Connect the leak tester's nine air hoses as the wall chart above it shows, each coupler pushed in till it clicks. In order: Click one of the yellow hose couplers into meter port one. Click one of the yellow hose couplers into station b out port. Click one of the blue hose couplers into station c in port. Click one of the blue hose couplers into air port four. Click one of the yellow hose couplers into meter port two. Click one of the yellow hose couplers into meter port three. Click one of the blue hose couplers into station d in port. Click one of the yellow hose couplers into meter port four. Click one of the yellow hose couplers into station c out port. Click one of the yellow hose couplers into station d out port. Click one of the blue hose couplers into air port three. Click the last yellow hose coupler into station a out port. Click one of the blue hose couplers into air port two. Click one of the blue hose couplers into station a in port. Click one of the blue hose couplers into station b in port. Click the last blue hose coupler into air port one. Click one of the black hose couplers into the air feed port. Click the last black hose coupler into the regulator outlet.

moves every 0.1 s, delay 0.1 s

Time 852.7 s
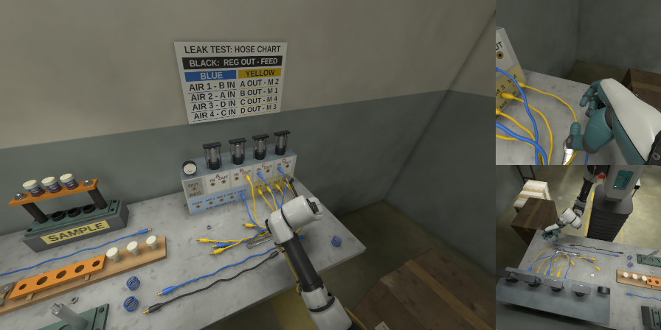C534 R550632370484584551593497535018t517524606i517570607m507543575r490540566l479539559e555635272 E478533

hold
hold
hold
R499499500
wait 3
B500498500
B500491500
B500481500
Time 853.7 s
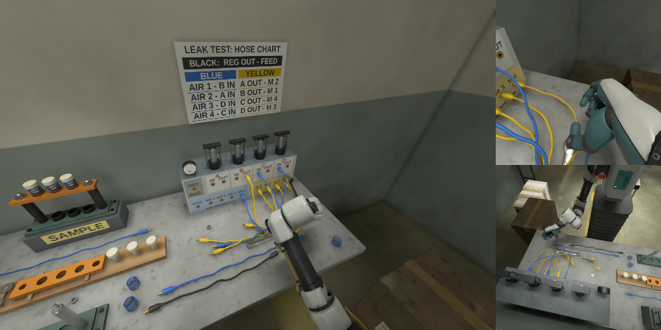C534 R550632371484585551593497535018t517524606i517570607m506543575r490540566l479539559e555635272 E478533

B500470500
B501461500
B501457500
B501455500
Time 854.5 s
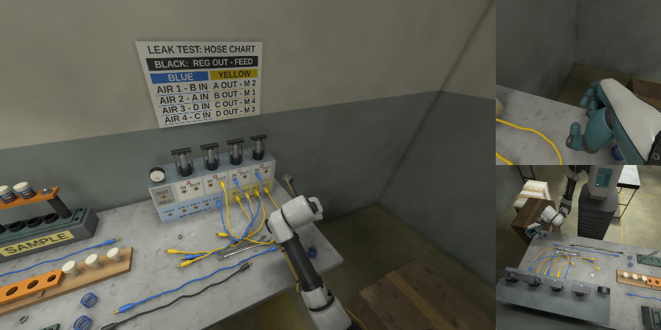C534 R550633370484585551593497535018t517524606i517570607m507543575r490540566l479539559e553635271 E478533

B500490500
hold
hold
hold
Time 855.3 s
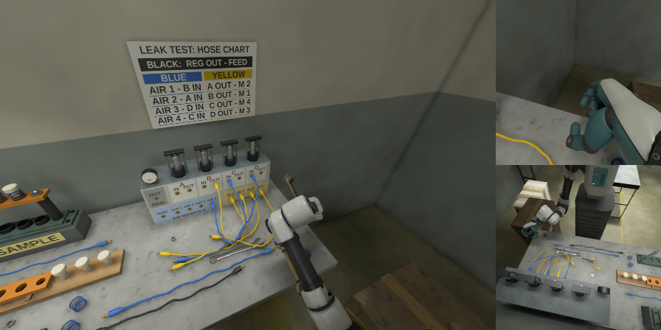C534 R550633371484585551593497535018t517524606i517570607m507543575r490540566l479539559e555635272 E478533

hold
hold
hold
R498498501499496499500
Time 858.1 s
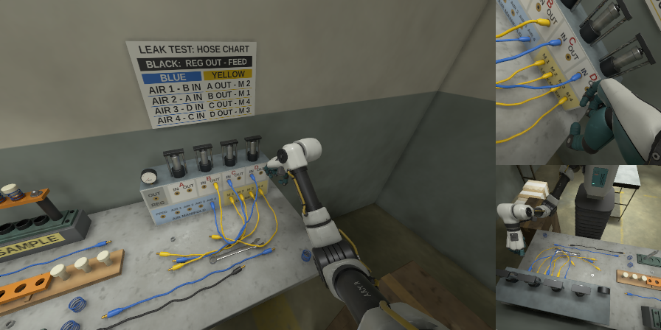C534 R528618395510599514425498566018t517524606i517570607m507543575r490540566l479539559e554612308 E478533

R497516501509472495500
R496516501510472497500
R496517501510472498500
R496517501510473499500
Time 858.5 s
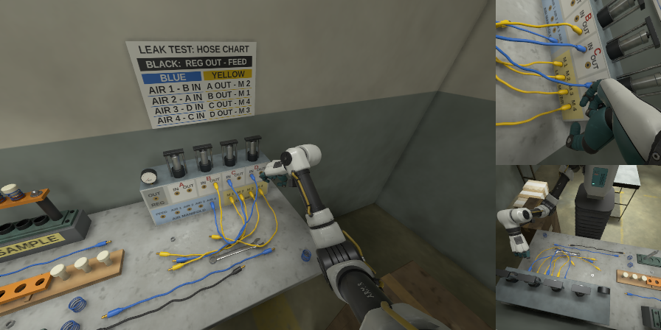C534 R527625397508595530406498533018t517524606i517570607m507543575r490540566l479539559e557612307 E478533

R496516501510473500500
R496516501511473500500
R497516502511473500500
R496517502510474500500
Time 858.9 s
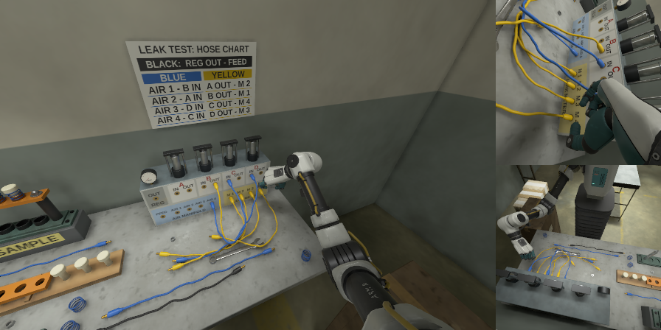C534 R525632399495590543400497496018t517524606i517570607m507543575r490540566l479539559e560612307 E478533

R496518502508478500500
R496516501506484500500
R497512501504490499500
R498506500
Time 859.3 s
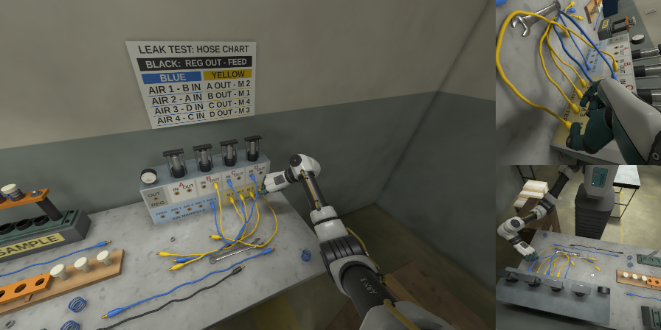C534 R523640400480584550406499465018t517524606i517570607m507543575r490540566l479539559e558609309 E478533

hold
hold
hold
hold
R499503500
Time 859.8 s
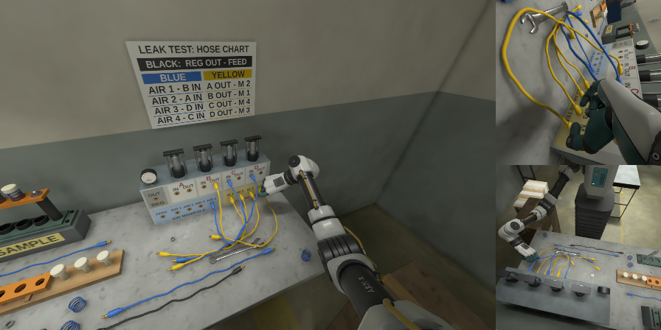C534 R522642401479584550408500462018t517524606i517570607m507543575r490540566l479539559e557609310 E478533

R498509502
R497516505
R496520507
R496521508
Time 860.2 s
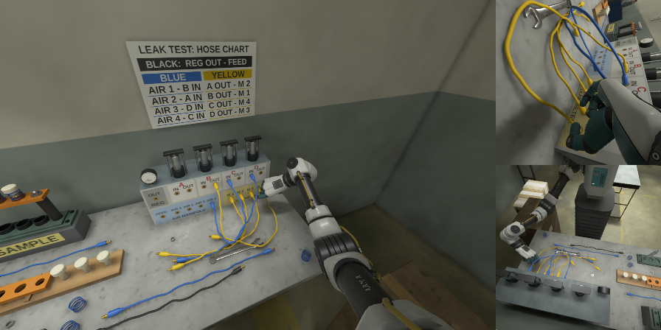C534 R522647402479584550408500462018t517524606i517570607m507543575r490540566l479539559e555609311 E478533

R496521507
R498519504
R499516500
R499511499
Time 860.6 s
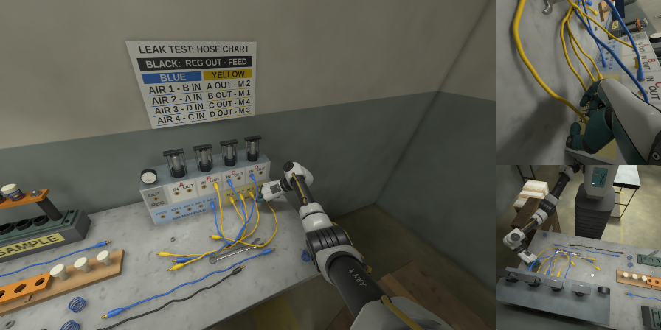C534 R521656405479584550408500462018t517524606i517570607m506543575r490540566l479539559e550606314 E478533

R499507498
hold
R500500498
hold
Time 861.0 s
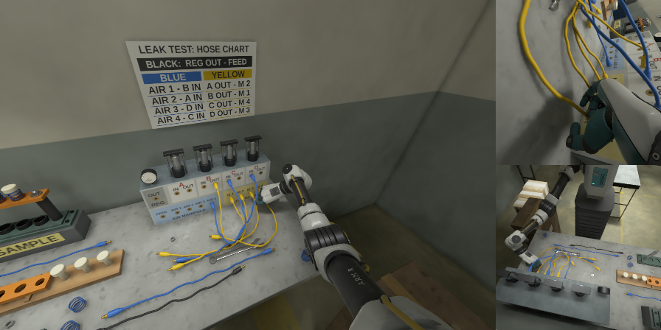C534 R520659405479584550408500462018t517524606i517570607m507543574r490540566l479539559e549605315 E478533

Rt501505500i501495500
hold
Rt500504500i500495500
Rt500502500i500495500
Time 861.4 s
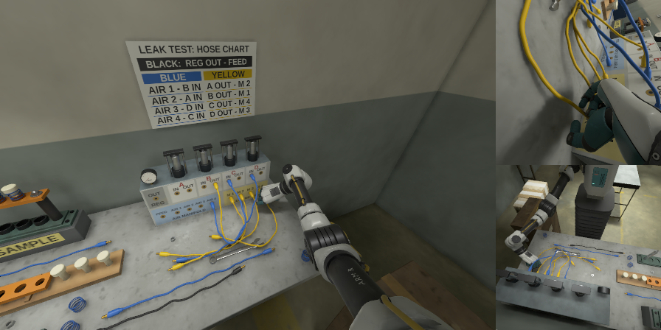C534 R521659405479584550408500462012t518528606i518566607m507543574r490540566l479539559e549605315 E478533

hold
Rt500502500i501495500
Rt500503500i501495500
Rt500503500i501495500
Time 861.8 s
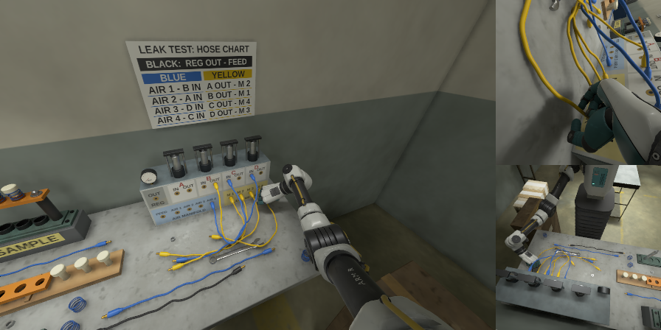C534 R521659405479584550408500462007t518530607i518561608m507543574r490540566l479539559e549605315 E478533

Rt500503500i500495500
Rt500503500i500495500
Rt500503500i500495500
Rt500503500i501495500
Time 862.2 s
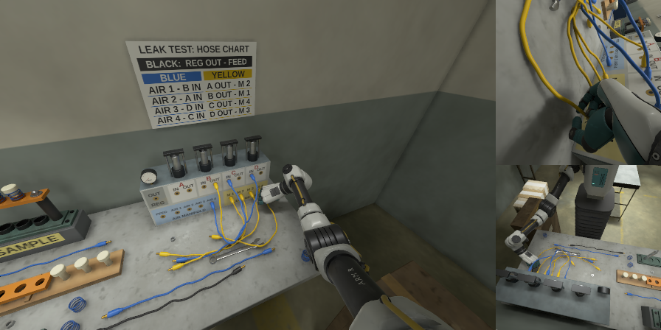C534 R521659405479584550408500462000t517534607i519554608m507543574r490540566l479539559e549605315 E478533

Rt500504499i501495499
Rt500504500i501495499
hold
Rt500504500
Rt500505499
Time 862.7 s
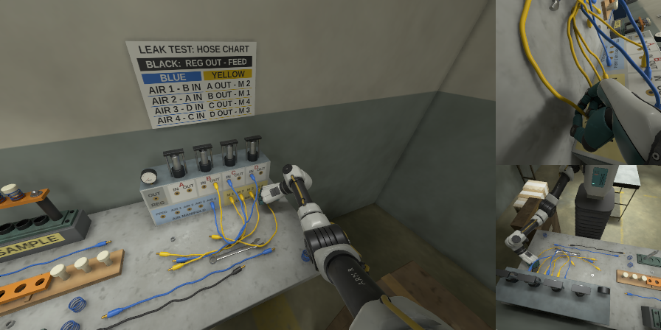C534 R521659405479584550408500462000t517538607i520549608m507543574r490540566l479539559e549605315 E478533

Rt500506499
Rt500506499
Rt501506499
Rt501507499i500497498
Rt501503498i500498498
R500498498t501505496i501495496m500500498r500500499l500500499
Rt501506495i501493495m500500497r500500497l501500497
Rm500500497
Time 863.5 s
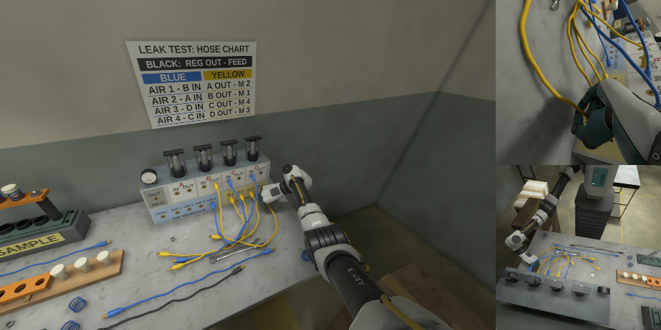C534 R521659405479584550408500462000t517541607i519551608m507543573r490540565l478539559e549605315 E478533

Rm500500497r500500497l501500497
Rm500500497r500500497l500500498
Rm500500497r500500497l500500498
Rm500500497r500500497l500500498
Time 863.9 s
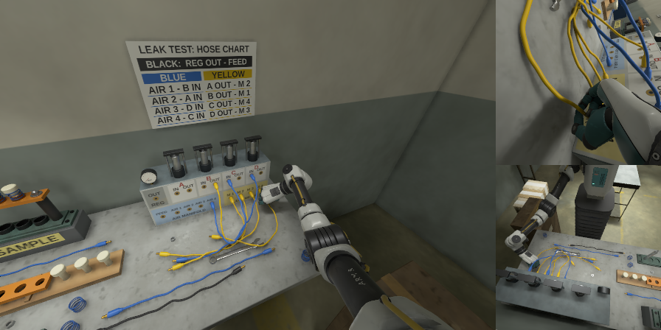C534 R521659405479584550408500462000t517541607i519551608m507544570r490540561l479539555e549605315 E478533

Rm500500497r500501498l500501498
R501497495m500500497r500501498
R503496492l500501499
R508494485m500501498r499501499l500501499
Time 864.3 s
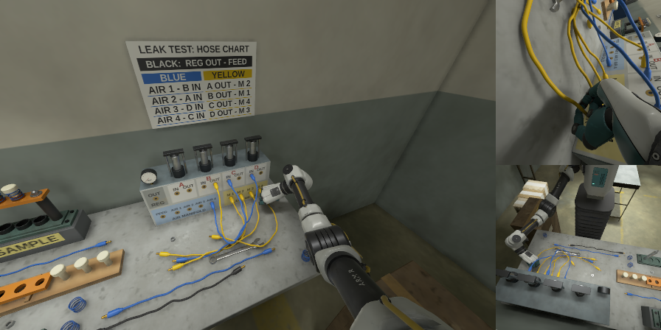C534 R521659404479584550408500462000t517541607i519551608m507544566r490541558l479540553e550606314 E478533

R512492479
R515491474
R515489472r500501499
R513486472499501500500
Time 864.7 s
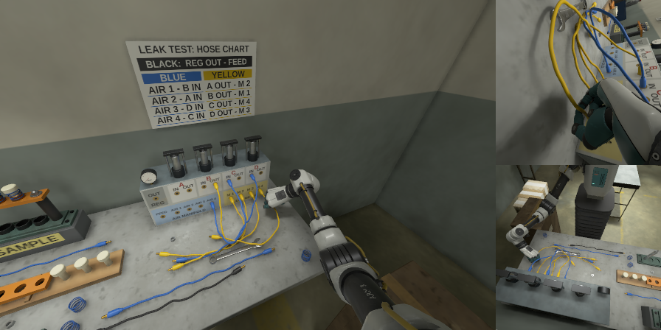C534 R526656396480584551408500462000t517541607i519551608m507545564r490542558l478541552e559613306 E478533

R511483473497503500500
R509480474494506499500
R507479475492509498500
R506478475491511498500
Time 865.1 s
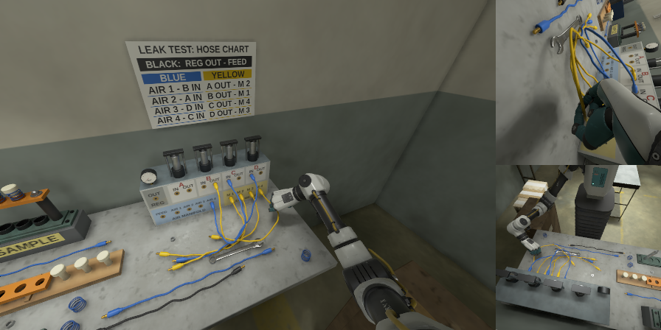C534 R531650386484587547405500468000t517541607i519551608m507545564r490542557l478541552e571616297 E478533

R506478475490512498500
R506478474490512498500
R505477474489513498500
R501477474489513499500
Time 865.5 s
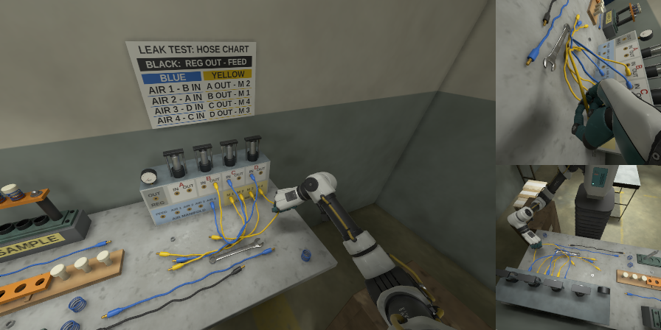C534 R534642376494593537401500484000t517541607i519551608m507545564r490542557l478541552e582614292 E478533

R496477475490512499500
R493478475490512500500
R491477475490512500500
R491477475490512501500
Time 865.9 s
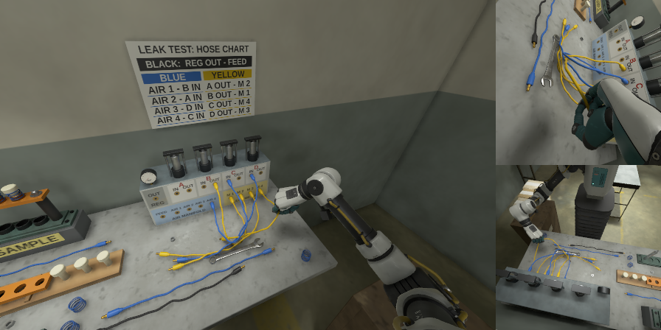C534 R533634366500597524400500502000t517541607i519551608m507545564r490542557l478541552e589609288 E478533

R491477476490511502500
R491477476490512502500
R490478475490512502500
R490478475491511502500
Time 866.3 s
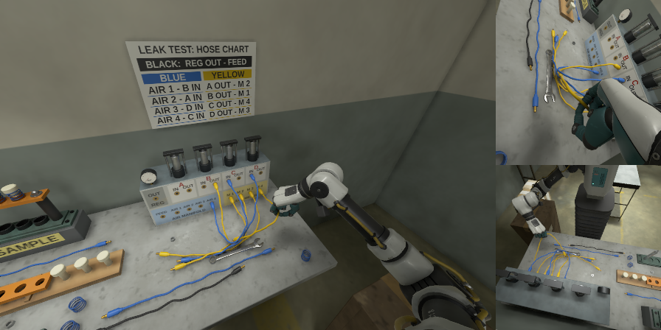C534 R530626356502599510402500519000t516541607i519551608m507545564r490542557l478541552e595604288 E478533

R490478476492509502500
R492481481495506502500
R494487486
R495492492
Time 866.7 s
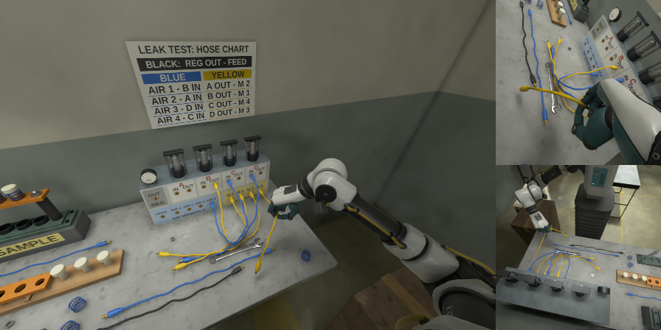C534 R527618347500600500405500530000t516541607i519551608m507545564r490542557l478541552e602595287 E478533

hold
R498498500500500500500
R499499500
hold
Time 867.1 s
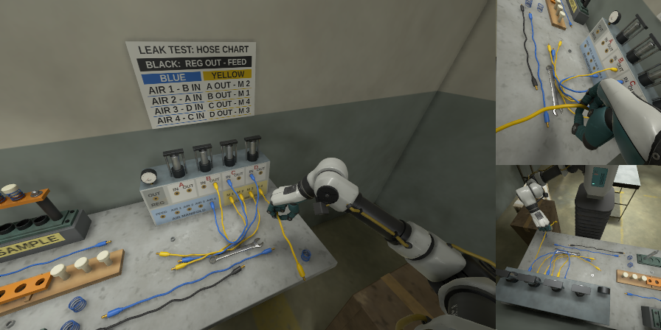C534 R526617346500600500405500530000t516541607i519551608m507545564r490542557l478541552e604593287 E478533

hold
hold
hold
hold
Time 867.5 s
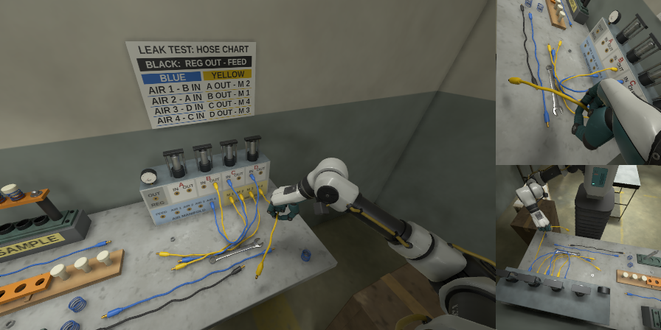C534 R526618346500600500405500530000t516541607i519551608m507545564r490542557l478541552e604592287 E478533

hold
hold
hold
hold
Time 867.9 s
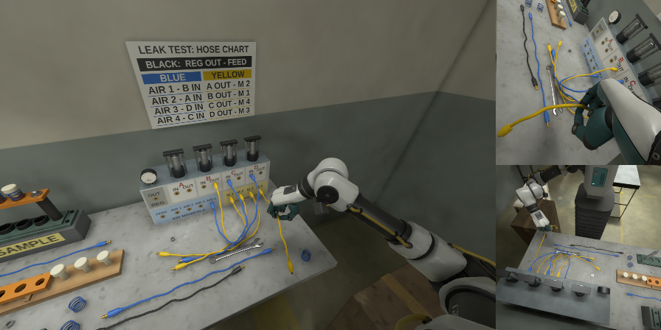C534 R526618346500600500405500530000t516541607i519551608m507545564r490542557l478541552e604592287 E478533

hold
hold
hold
hold
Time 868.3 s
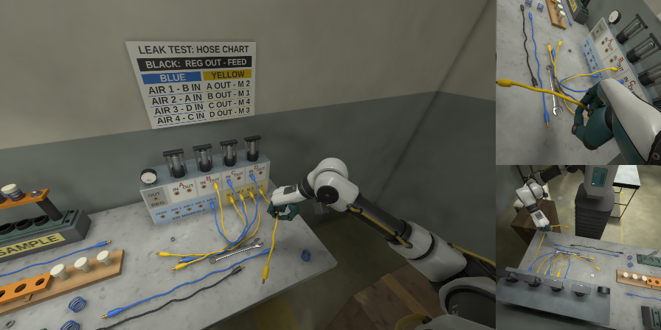C534 R526618346500600500405500530000t516541607i519551608m507545564r490542557l478541552e604592287 E478533

hold
hold
hold
hold
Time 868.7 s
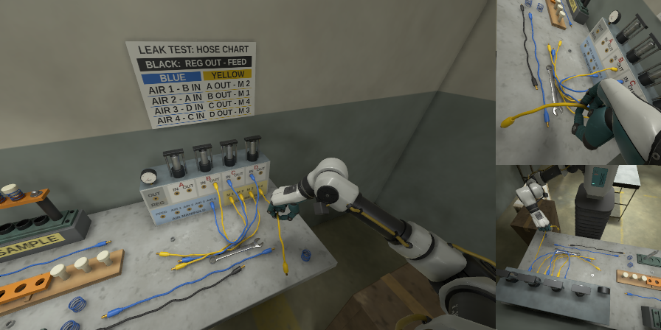C534 R526618346500600500405500530000t516541607i519551608m507545564r490542557l478541552e604592287 E478533

hold
hold
hold
hold
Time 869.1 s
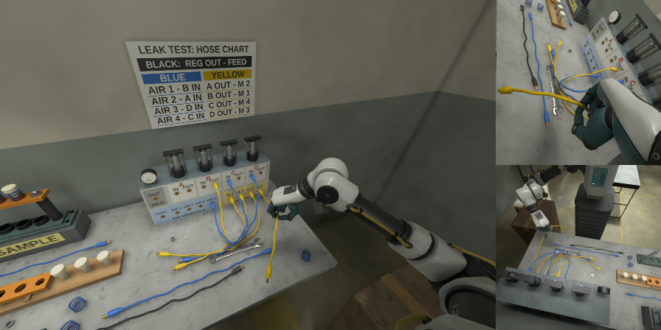C534 R526618346500600500405500530000t516541607i519551608m507545564r490542557l478541552e604592287 E478533

hold
hold
hold
hold
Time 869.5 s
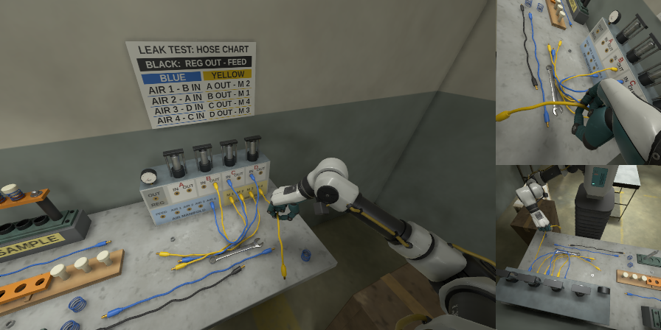C534 R526618346500600500405500530000t516541607i519551608m507545564r490542557l478541552e604592287 E478533

hold
hold
hold
hold
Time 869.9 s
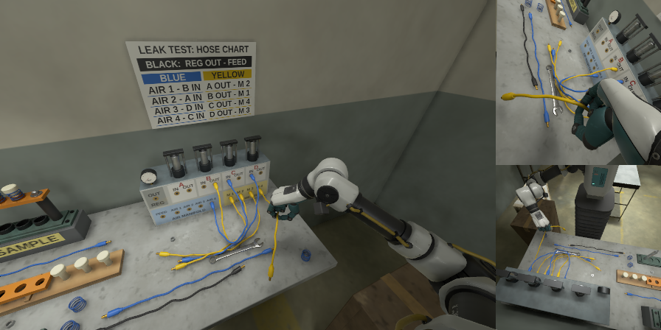C534 R526618346500600500405500530000t516541607i519551608m507545564r490542557l478541552e604592287 E478533

hold
hold
hold
hold
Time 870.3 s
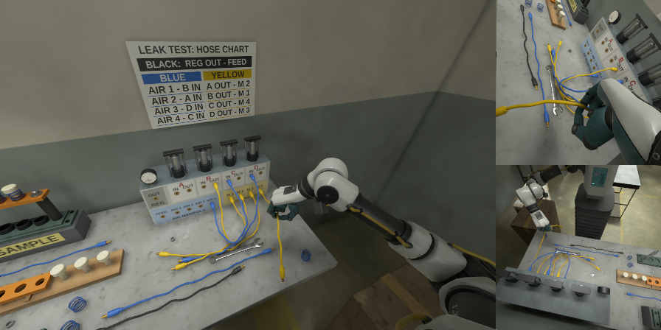C534 R526618346500600500405500530000t516541607i519551608m507545564r490542557l478541552e604592287 E478533

hold
hold
hold
R499501501500501500500
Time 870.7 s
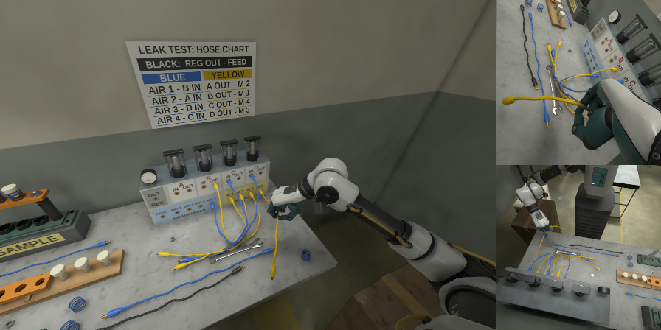C534 R526618346500600500405500530000t516541607i519551608m507545564r490542557l478541552e604592287 E478533

R499506502499503500500
R500514504498507500500
R500520506498510501500
R501524508498511501500
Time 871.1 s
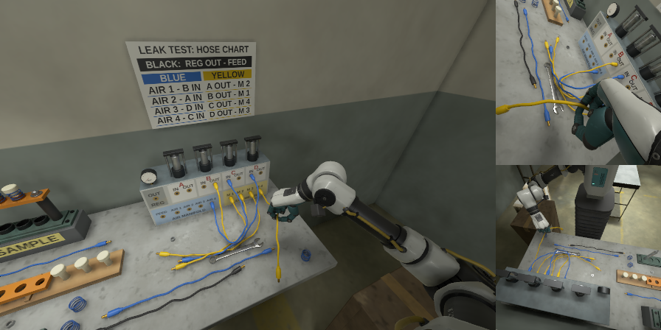C534 R527622348500600498407500536000t516541607i519551608m507545564r490542557l478541552e602596286 E478533

R501525508498512501500
R501525508498512501500
R501526507498512501500
R501527507498512501500
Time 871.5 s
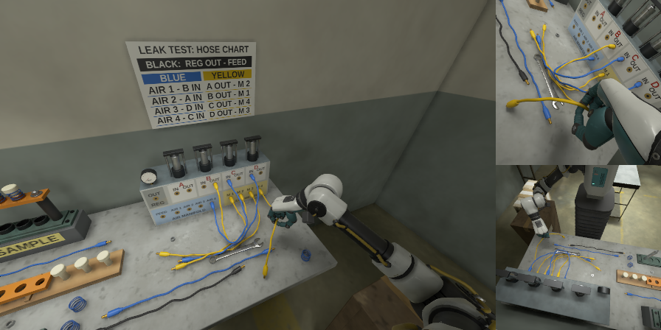C534 R528632351497600495414500551000t516541607i519551608m507545564r490542557l478541552e598606282 E478533

R500527506498511501500
R500527506499508501500
R500527505500505501500
R500526504500503500500
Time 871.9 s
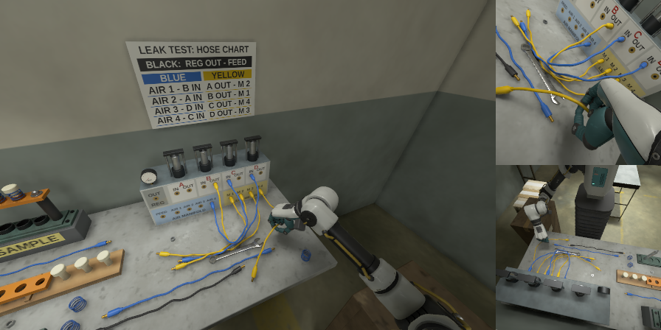C534 R528644353494600493422500562000t516541607i519551608m507545564r490542557l478541552e591615277 E478533

R499526502
R499526501
R499525501
R499519500
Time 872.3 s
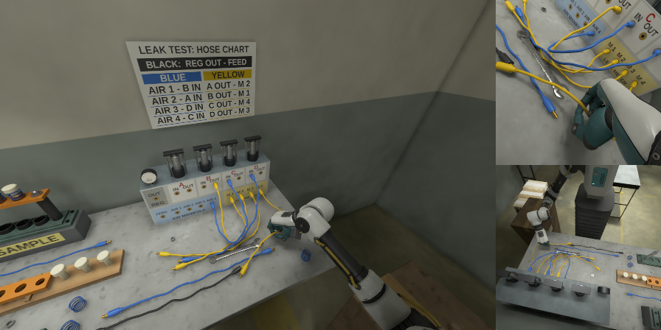C534 R528655354494600493423500564000t516541607i519551608m507545564r490542557l478541552e584622274 E478533

R499512500
hold
R499500500
hold
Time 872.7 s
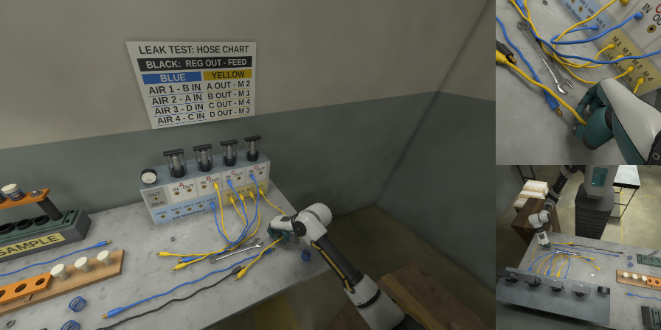C534 R528660355494600493423500564000t516541607i519551608m507545564r490542557l478541552e581625272 E478533

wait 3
R499498500
R499499501
hold
R499499500
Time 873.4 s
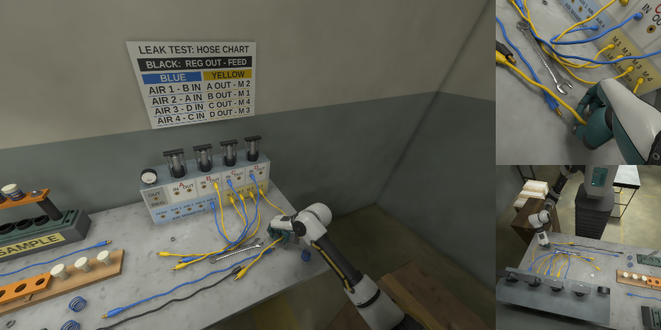C534 R528660355494600493423500564000t516541607i519551608m507545564r490542557l478541552e581625272 E478533

hold
hold
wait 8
R499497497500498500500
R499494494500496500500
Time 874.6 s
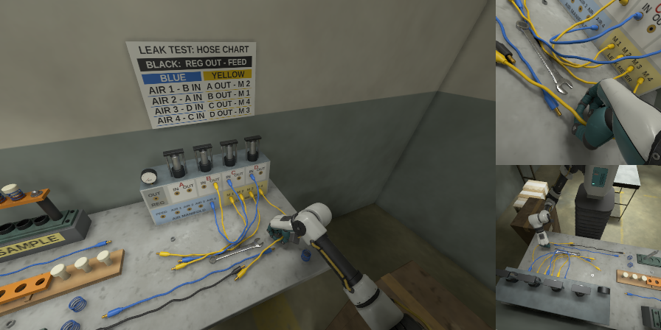C534 R528660355494600493423500564000t516541607i519551608m507545564r490542557l478541552e581625272 E478533

R499491490500493500500
R498489486500490500500
R497491483500488500500
R497495481500488500500
